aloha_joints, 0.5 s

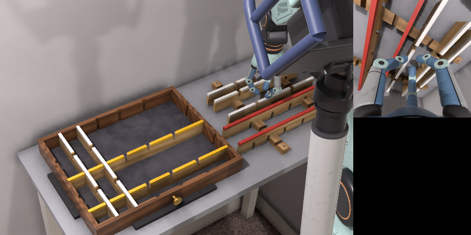R joints 23 29 96 5 47 -23, 464 -201 80, 0 0 -100, 100 -5 0, 21, tips 0 -19 146, 16 9 147, -15 10 146. Torso joints 258. Base. Camera -368 746 1137, 57 -44 -69, -58 -81 3
[0.400, 0.502, 1.678, 0.087, 0.826, -0.407, 0.15, 0.000, -0.019, 0.146, 0.016, 0.009, 0.147, -0.015, 0.010, 0.146, 0.258, 0.000, 0.000, 0.000]

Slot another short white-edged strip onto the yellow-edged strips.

[0.397, 0.556, 1.691, 0.092, 0.756, -0.410, 0.08, 0.000, -0.015, 0.147, 0.011, 0.006, 0.147, -0.012, 0.007, 0.147, 0.258, 0.000, 0.000, 0.000]
